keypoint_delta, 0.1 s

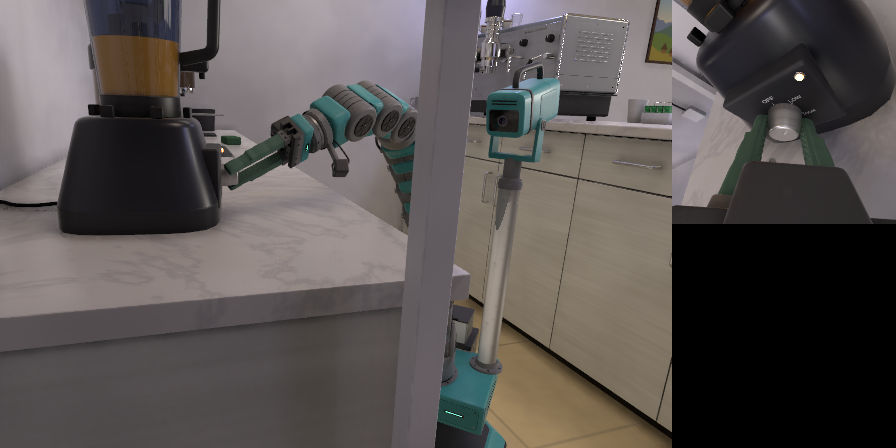R -152 108 692, -74 41 -54, -15 68 72, 32. Camera 1071, 1 25 97, 100 -3 0

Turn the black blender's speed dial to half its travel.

R499504505500493502504487481
